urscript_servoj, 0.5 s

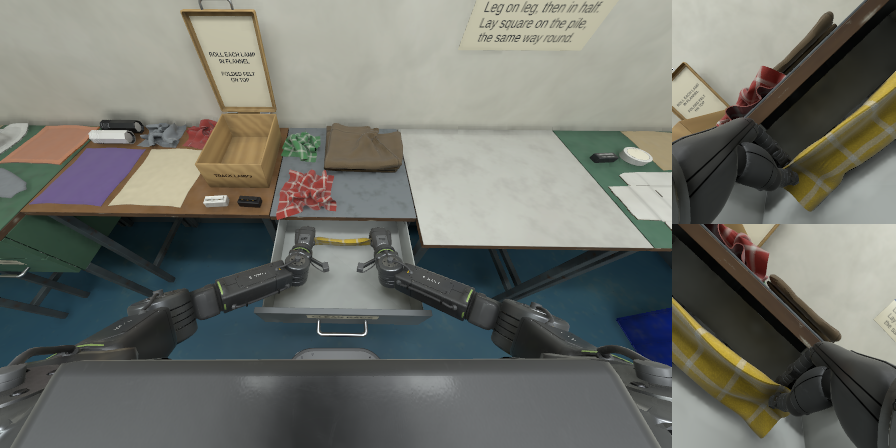R joints 22 32 -68 86 -40 -47 97, 524 -131 700, 47 2 -88, 88 3 47, 0, tips 13 30 106, 19 42 105, 4 43 107, -11 38 102, -23 39 92. L joints 28 27 -75 82 -39 -50 98, 529 82 700, 47 -3 -88, -88 7 -47, 0, tips 12 -30 106, 16 -43 106, 3 -43 107, -10 -38 102, -23 -39 92. Torso joints 731. Base. Head 0 56. Camera 124 0 1389, 56 0 -83, 0 -100 0
servoj([0.3917, 0.5555, -1.1878, 1.4949, -0.7039, -0.8238, 1.6977]) # right
rq_move(255) # right
set_thumb([0.013, 0.030, 0.106]) # right
set_index([0.019, 0.042, 0.105]) # right
set_middle([0.004, 0.043, 0.107]) # right
set_ring([-0.011, 0.038, 0.102]) # right
set_little([-0.023, 0.039, 0.092]) # right
servoj([0.4804, 0.4633, -1.3060, 1.4337, -0.6824, -0.8692, 1.7120]) # left
rq_move(255) # left
set_thumb([0.012, -0.030, 0.106]) # left
set_index([0.016, -0.043, 0.106]) # left
set_middle([0.003, -0.043, 0.107]) # left
set_ring([-0.010, -0.038, 0.102]) # left
set_little([-0.023, -0.039, 0.092]) # left
set_torso([0.731])
set_base([0.000, 0.000, 0.0000])
set_head([-0.0025, 0.9782])

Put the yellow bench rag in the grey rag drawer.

servoj([0.3837, 0.5716, -1.1973, 1.5325, -0.6483, -0.8471, 1.6523]) # right
rq_move(254) # right
set_thumb([0.014, 0.050, 0.098]) # right
set_index([0.017, 0.031, 0.101]) # right
set_middle([0.004, 0.036, 0.103]) # right
servoj([0.4878, 0.4860, -1.3334, 1.4761, -0.6090, -0.8934, 1.6816]) # left
set_thumb([0.015, -0.053, 0.097]) # left
set_index([0.016, -0.031, 0.101]) # left
set_middle([0.004, -0.034, 0.102]) # left
set_head([-0.0054, 0.9779])
